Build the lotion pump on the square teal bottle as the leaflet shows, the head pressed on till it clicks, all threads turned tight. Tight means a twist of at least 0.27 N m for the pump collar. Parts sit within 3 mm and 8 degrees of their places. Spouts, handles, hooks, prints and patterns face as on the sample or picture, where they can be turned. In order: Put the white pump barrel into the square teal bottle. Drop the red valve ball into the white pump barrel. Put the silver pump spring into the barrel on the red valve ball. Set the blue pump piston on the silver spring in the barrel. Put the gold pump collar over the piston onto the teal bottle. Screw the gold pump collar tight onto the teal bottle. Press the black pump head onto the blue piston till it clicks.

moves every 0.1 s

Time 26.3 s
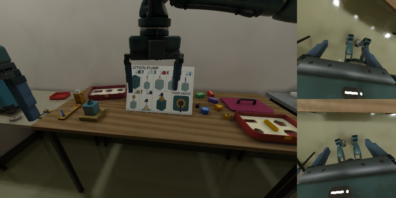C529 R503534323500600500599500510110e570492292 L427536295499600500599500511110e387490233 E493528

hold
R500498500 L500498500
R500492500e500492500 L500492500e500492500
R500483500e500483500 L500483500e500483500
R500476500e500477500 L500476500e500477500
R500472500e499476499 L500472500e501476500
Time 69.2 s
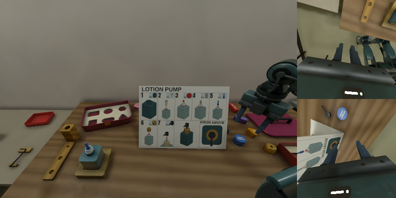C535 R597587325499600500553500415059e629550261 L382577280500600500600500498022e365542210 E485534

R552526502500517499500
R551526502500517499500
R550526503501517500500
R551527503500517500500
R551527502500517499500e500504493
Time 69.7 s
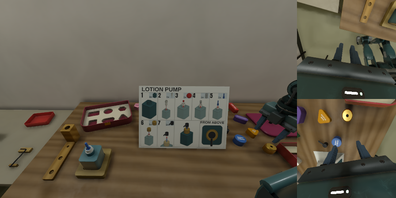C535 R624601326499600499525500403059e630555252 L382577280500600500600500498022e365542210 E485534

R549527502500516499500e499506497
R545528502501515499500
R531527502501512500500
R517524501500508500500
R506514501
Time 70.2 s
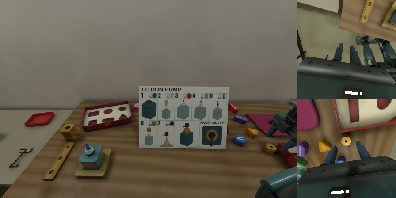C535 R640615326499600499504500400059e629556251 L382578280500600500600500498022e365542210 E485534

R501506501
hold
hold
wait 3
R501506500
R501513500
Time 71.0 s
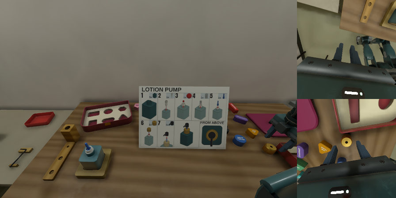C535 R640616326500600500504500400059e629556252 L382578280500600500600500498022e365542210 E485534

R501519500e501493503
R501521500e501491503
R500519500e501491505
R500513500e500495503
R500507500e500497502
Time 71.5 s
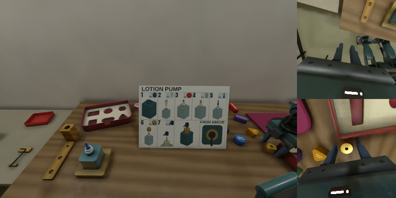C535 R641625326500600499504499400059e630552254 L382577280500600500600500498022e365542210 E485534

hold
hold
R500499500500500499471
hold
R500500500500500500500
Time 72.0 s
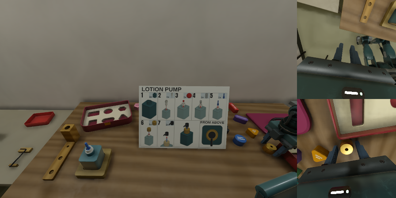C535 R641626326500600500504500400049e630552254 L382577280500600500600500498022e365542210 E485534

hold
hold
hold
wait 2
R500495500
R499488500500499500500
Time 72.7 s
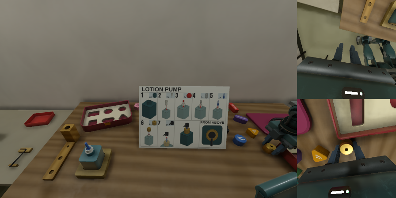C535 R641625326500600500504500400040e630552254 L382577280500600500600500498022e365542210 E485534

R494478499500494500500
R487471499500488500500
R477468498500484500500
R468470498500482500500e500504494
R462475497500481500500e500503496
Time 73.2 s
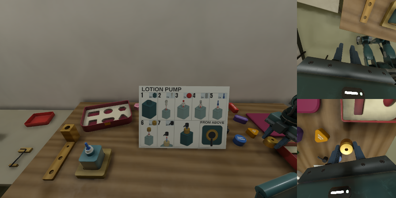C535 R632611325500600500525500403040e630552250 L382577280500600500600500498022e365542210 E485534

R459479497500481500500e500500499
R457484496500481500500e500499501
R455488496499481500500e500499505
R454490497499481501500
R454492497500482501500
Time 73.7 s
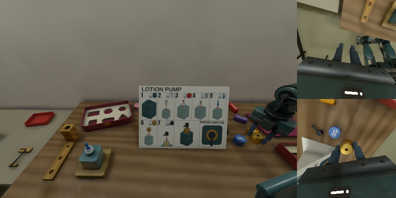C535 R609603324500600500556500417040e630552252 L382577280500600500600500498022e365542210 E485534

R455494496500482500500
R454494496500481500500
R454494497500481500500
R454494497500481501500
R454494497500481501500
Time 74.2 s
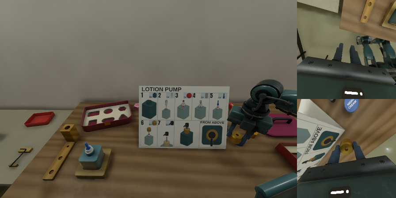C535 R585600322500600500581500441040e629547261 L382577280500600500600500498022e365542210 E485534

R454494496500481500500
R454494496500481500500
R454493497500482500500
R454493497500481501500e483480535
R454494497500481500500
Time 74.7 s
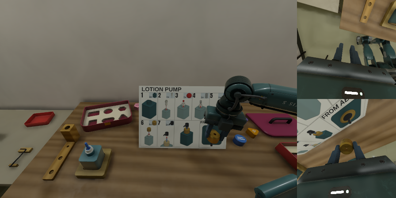C535 R561597321500600500596500471040e623539279 L382577280500600500600500498022e365542210 E485534

R455493497500481500500
R454494496499481500500
R454494496500481501500
R454494496500482501500
R454493497500482501500
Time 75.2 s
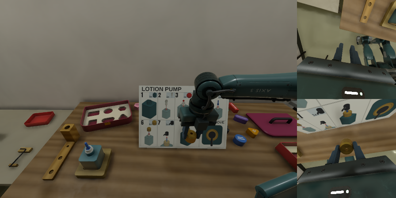C535 R538593319500600500600500505040e609528298 L382577280500600500600500498022e365542210 E485534

R454493497500481500500e460483531
R454494497500481500500e458484528
R454494496500481500500
R454494496500481501500
R454493496500481501500
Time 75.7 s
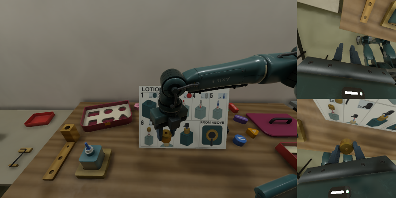C535 R514590318500600500592500538040e587522312 L382577280500600500600500498022e365542210 E485534

R454494497500482500500
R454494497500482500500e454493513
R454494497500481500500
R454493496500481501500
R454494496500481501500
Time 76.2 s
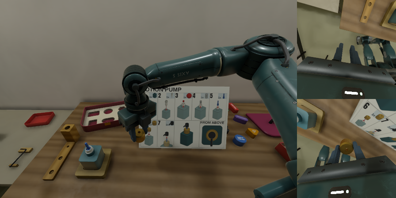C535 R489587316501600499574500567040e564520319 L382578280500600500600500498022e365542210 E485534

R455494497501481501500
R454493497501481500500
R454494496500481500500e455501497
R454494496500481500500e455501494
R455494497500482500500e457503492
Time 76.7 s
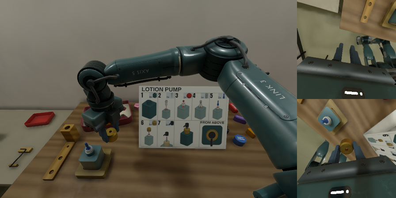C535 R466584315501600500547500588040e540520319 L382577280500600500600500498022e365542210 E485534

R455495497500482501500e457504490
R456496497500482501500
R464501497501486500500
R475505498501492500500
R488506499
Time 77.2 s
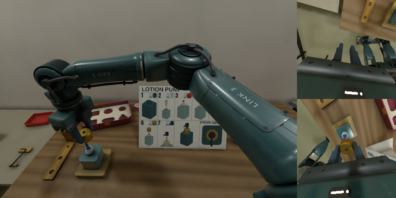C535 R446584313501600500523500597040e521524314 L382578280500600500600500498022e365542210 E485534

R496503501500499501500
R500501501
hold
hold
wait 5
R499504498
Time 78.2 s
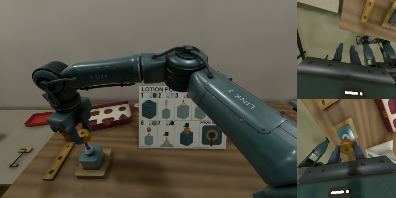C535 R445584313500600500522500598040e520524314 L382577280500600500600500498022e365542210 E485534

R499507497
R499511498
R500513500
R500515500
R500515500
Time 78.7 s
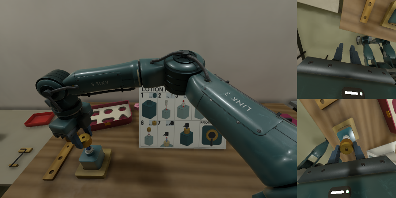C535 R445590313500600500522500598040e520527314 L382577280500600500600500498022e365542210 E485534

R500515500
R500515500
R500515500
R500515500
R500513500
